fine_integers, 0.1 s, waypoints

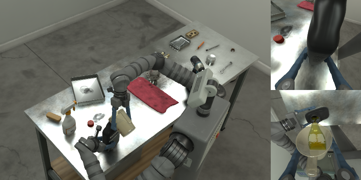R 363 191 264, -21 19 -96, -19 -97 -15, 95. L 434 200 54, -5 -76 -64, -100 6 0, 53. Camera -200 1141 1599, 33 -63 -70, -84 -53 8
36278,19088,26432,-29422,2537,3449,9549,43448,20035,5406,16432,-17443,7603,5347

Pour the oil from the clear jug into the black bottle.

36326,19080,26791,-29230,2546,4034,8500,43435,20060,5515,16496,-17410,7745,4415
